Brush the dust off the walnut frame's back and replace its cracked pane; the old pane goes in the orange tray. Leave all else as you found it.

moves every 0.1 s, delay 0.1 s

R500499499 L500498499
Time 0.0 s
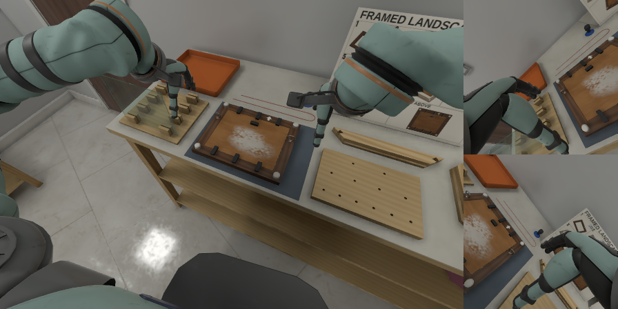C556 R539575318500600500526500596081t513490603i518589604m503590605e603525271 L467576339500600500474500403080t513510603i518411604m503411605e390548301 E516548

L499498499500501500500
L493498501498503501500
R501498498 L484496504496507502500e489490488
L475491507495511501500e481485479
L470485509497513500500e479482474
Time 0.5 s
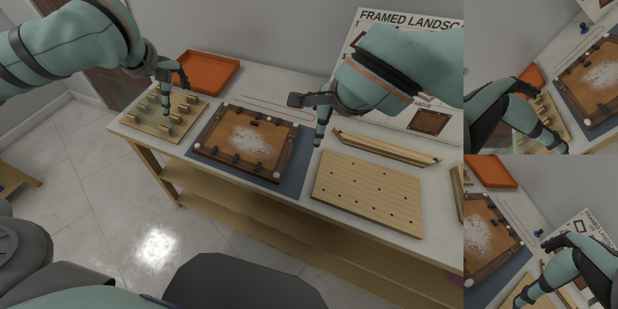C556 R539576318500600500526500596081t513490603i518589604m503590605e603525271 L464576340498600496469496405080t513510603i518411604m503411605e387546298 E516548

L470480511501514499500e482479473
L474477512504513498500e486481476
L481480510505509498500e491486482
L490487505504505499500e496491490
L497494501
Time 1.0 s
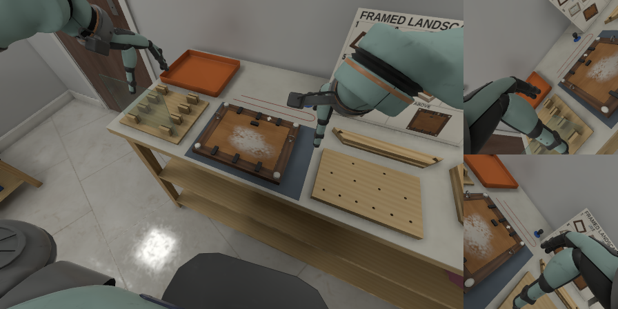C556 R539575318500600500526500596081t513490603i518589604m503590605e604524271 L449566347500600499447499415080t513510603i518411604m503411605e378536285 E516548

hold
hold
hold
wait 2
L501497498
L501497497
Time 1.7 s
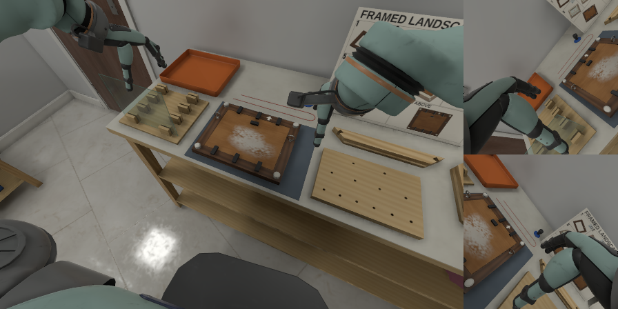C556 R539575318500600500526500596081t513490603i518589604m503590605e604524271 L448565347500600500446500416080t513510603i518411604m503411605e377534284 E516548

hold
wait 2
R500499499
R499500498499500502500
R497502495497501506500e502503499
R495503493495503509500e503502498
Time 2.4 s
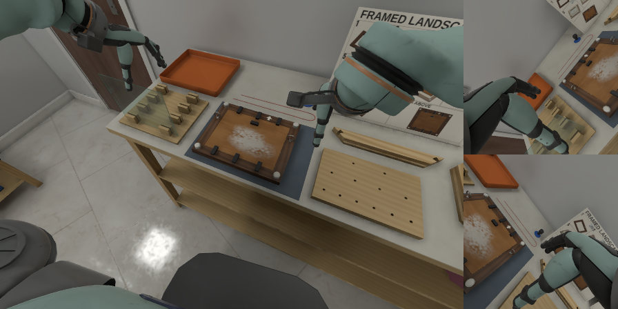C556 R538575318499600499526501596081t513490603i518589604m503590605e604525271 L448565347500600500446500416080t513510603i518411604m503411605e377534283 E516548

R492504490493504513500e506506497
R488505487491505517500e509510496
R485504485489507521500e509510495
R482501484486509525500e511509493
R479497482483512530500e511512492
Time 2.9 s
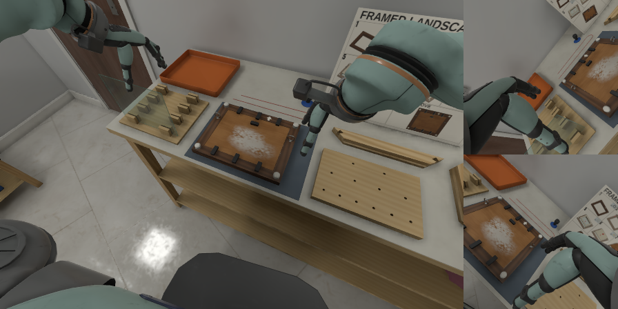C556 R533578313476596488531520593081t513490603i518589604m503590605e607528269 L448565347500600500446500416080t513510603i518411604m503411605e377534283 E516548

R477490482480515533500e512513491
R476482483477518536500e513512489
R476475486474521540500e513514488
R479465492470524543500e514514486
R486457500467527544500e514516485
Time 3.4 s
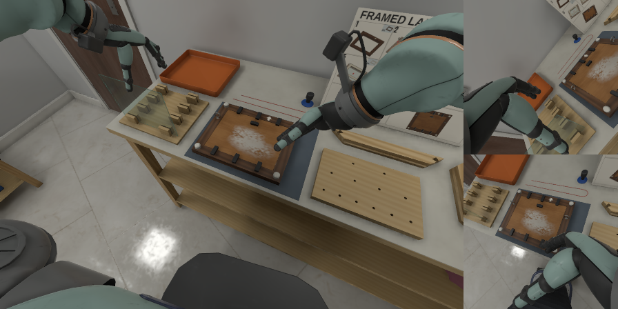C556 R516570303416549475524574563081t513490603i518589604m503590605e613534264 L448565347500600500446500416080t513510603i518411604m503411605e377534283 E516548

R495450509463530546500e515517483
R506448519460531547500e514515482
R519449528457532548500e514516481
R533454536454533549500e513516480
R547465542452534550500e513516479
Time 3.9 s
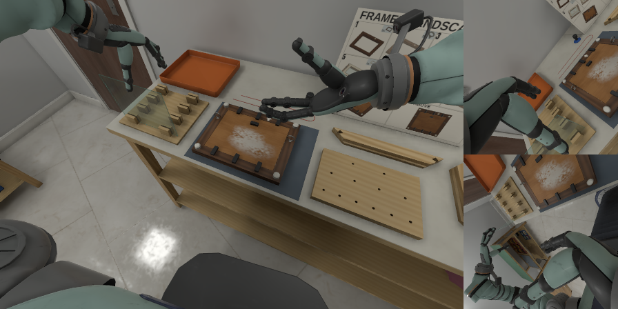C556 R516542312410465527463593498081t513490603i518589604m503590605e621541254 L448565347500600500446500416080t513510603i518411604m503411605e377534283 E516548

R559477544452534550500e511513479
R568493541452533550500
R572507535454532550500
R573521526455533549500e508510480
R571532516456533546500e507507480
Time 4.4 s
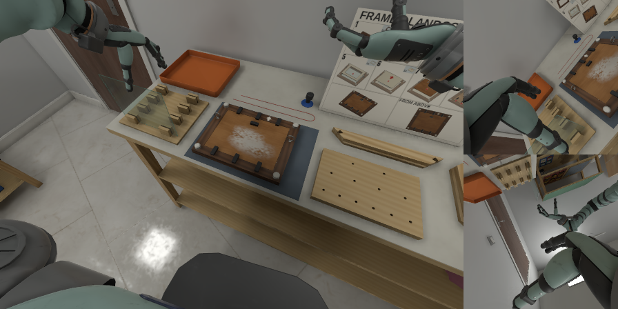C556 R550534338490478597401511492081t513490603i518589604m503590605e627546243 L448565347500600500446500416080t513510603i518411604m503411605e377534284 E516548

R565540504459532544500e505505482
R557544493462531541500e504503483
R549547484464530537500e504501483
R541544477466529534500e503500485
R532540472469527530500e503501486
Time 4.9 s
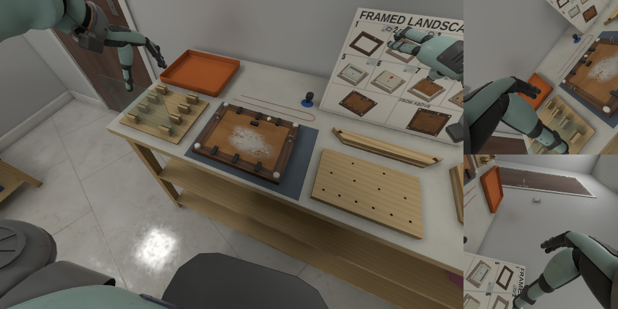C556 R585559338529561574434457562081t513490603i518589604m503590605e630548231 L448565347500600500446500416080t513510603i518411604m503411605e377534284 E516548

R525536469472525525500e502499488
R518530469475522521500e501499491 L500498499
R513524470478519518500e501499491
R509519472481517514500e501499493
R506514475484514511500e500498496
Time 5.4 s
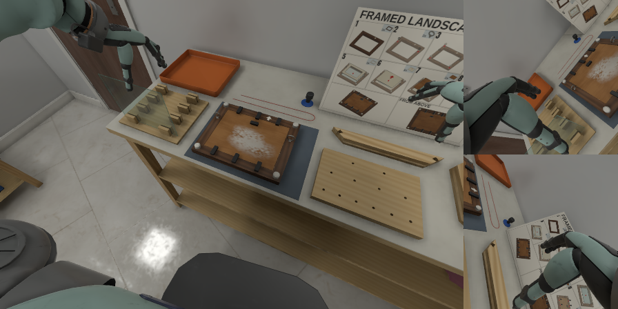C556 R597579321512597523487479597081t513490603i518589604m503590605e631547224 L448565347500600500446500416080t513510603i518411604m503411605e377534284 E516548

R504510480487510509500e500499497
R503505486491507506500e500499498
R501502491494504503500e500501501
R500500496497502501500
hold
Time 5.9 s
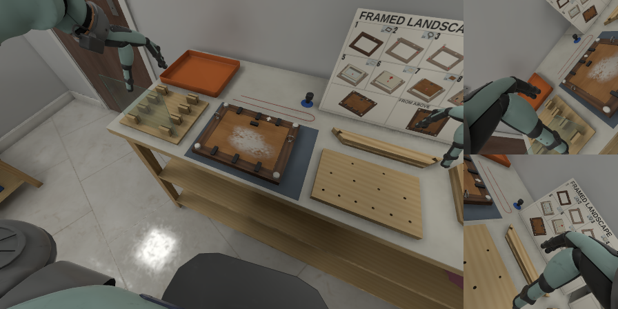C556 R599585312500600501506499600081t513490603i518589604m503590605e631546221 L448565347500600500446500416080t513510603i518411604m503411605e377535284 E516548

hold
hold
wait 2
R499498498
R499497498
hold
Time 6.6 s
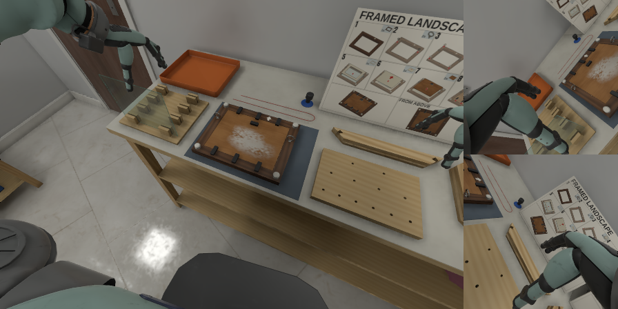C556 R599585311500600500507500600081t513490603i518589604m503590605e631546222 L448565347500600500446500416080t513510603i518411604m503411605e377534284 E516548

hold
hold
R500498498 L500497498
R500497498e501503501 Le501506502
Re501506502 Le502510503
R500499500e501507502 L499499500e502511504
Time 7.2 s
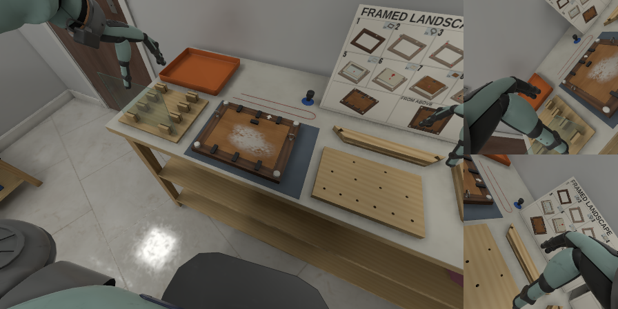C556 R599582310500600500507500600081t513490603i518589604m503590605e631543220 L448562345500600500446500416080t513510603i518411604m503411605e377532283 E516548

Re501506502 Le502509503
R500499498 L499499498
Re500505502 L500500498e501507503
hold
hold
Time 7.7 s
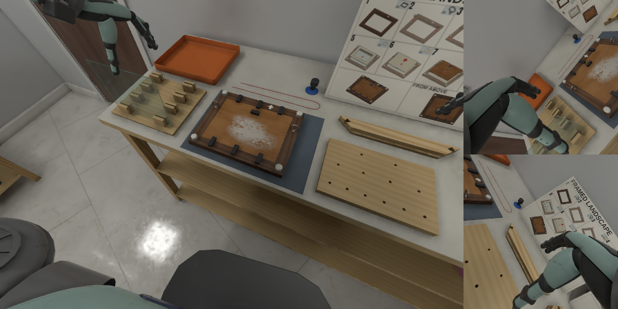C558 R598576306500600500507500600081t513490603i518589604m503590605e630539217 L447556342500600500446500416080t513510603i518411604m503411605e377530280 E516548

hold
L499499499
hold
E493497
E474488
E450478
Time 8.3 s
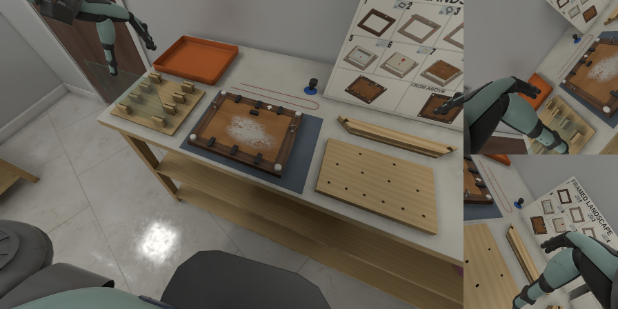C557 R596576308500600500505500600081t513490603i518589604m503590605e631540219 L445556341500600500448500415080t513510603i518411604m503411605e376530278 E515548

E439472
E449477
hold
hold
hold
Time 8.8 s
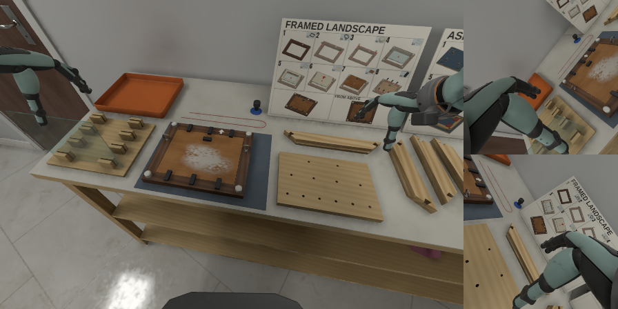C551 R575578328500600500481500598081t513490603i518589604m503590605e629542250 L420558324500600500470500405080t513510603i518411604m503411605e367532246 E501542

hold
hold
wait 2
B500496498
B500486494
B501473488
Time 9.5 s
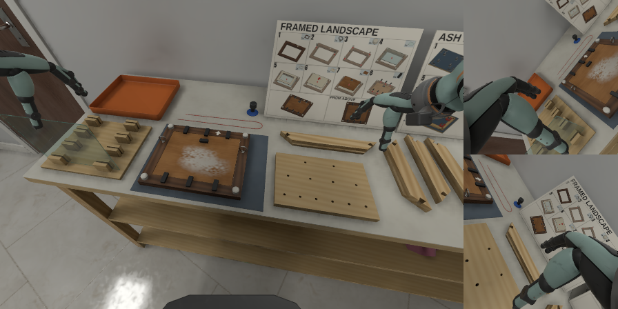C551 R574578328501600500480500598081t513490603i518589604m503590605e629542251 L419558323501600500471500404080t513510603i518411604m503411605e368532244 E500541

B501460482
B501450477
B501443474
B501440473
B501441473
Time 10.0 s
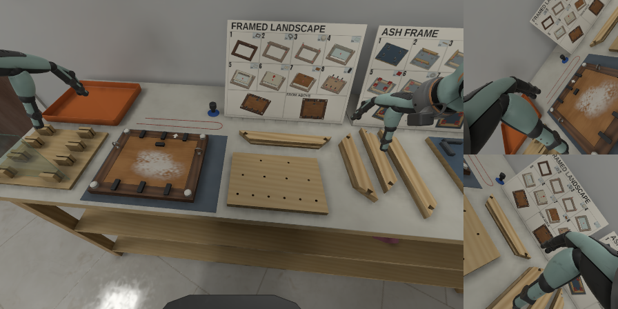C551 R574578328500600500480500598081t513490603i518589604m503590605e629542250 L420558323500600500470500404080t513510603i518411604m503411605e368533245 E500541

B501444474
B500451477
B500461482
B501473488
B501487494
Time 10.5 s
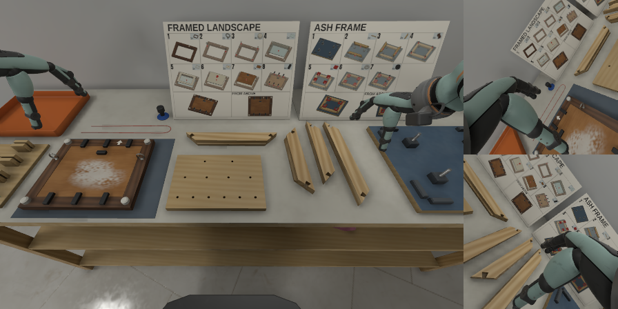C551 R573578328499600500480500598081t513490603i518589604m503590605e625542252 L418558323500600500471500404080t513510603i518411604m503411605e364532244 E500541

R494497500 B500494498
B501491500
B503483501
B504474500
B504465500
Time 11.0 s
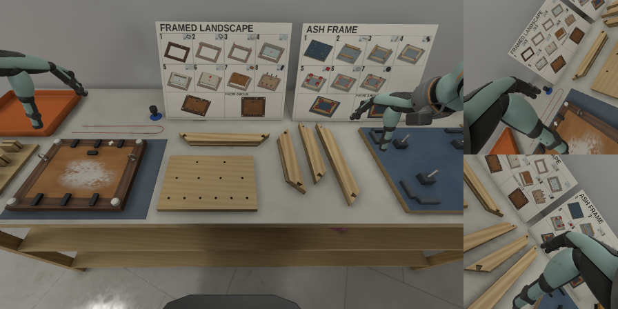C551 R575577329501600500480500598081t513490603i518589604m503590605e630542251 L420559323501600500471500404080t513510603i518411604m503411605e369533245 E500541

B505457500
B506451500
B507446500
B508441501
B508436500
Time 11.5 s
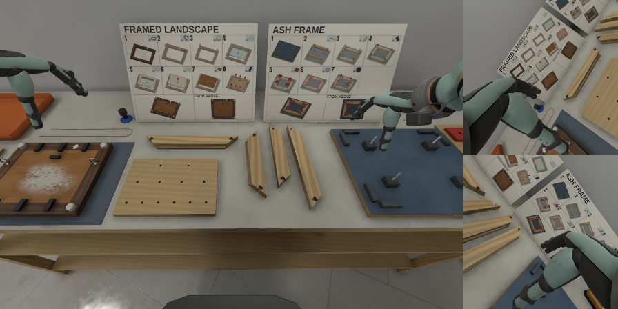C551 R574578329500600500480500598081t513490603i518589604m503590605e629542251 L419558323500600500470500404080t513510603i518411604m503411605e368533245 E500541

B508433500
B508432500
B509431500
B509432500
B508434500
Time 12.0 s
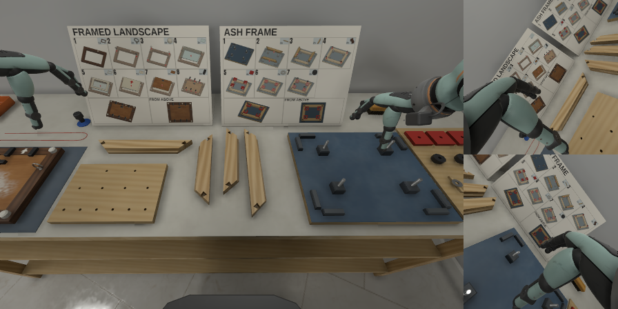C551 R574578329500600500480500598081t513490603i518589604m503590605e625542251 L419558323500600500471500404080t513510603i518411604m503411605e363532244 E500541

B508436500
B508440500
B507445500
B506451500
B505458500
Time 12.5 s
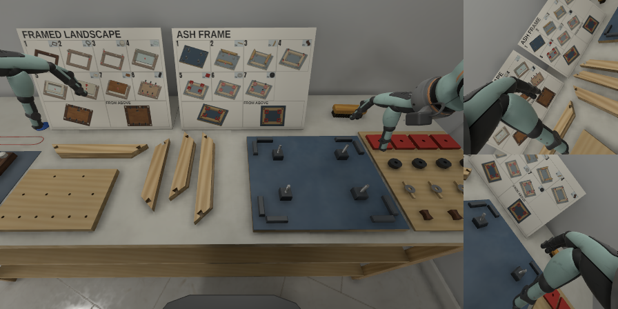C551 R573578328500600500480500598081t513490603i518589604m503590605e625542251 L419558323500600500471500404080t513510603i518411604m503411605e364532244 E500541

B504466500
B503473500
B502481500
B501490500
hold
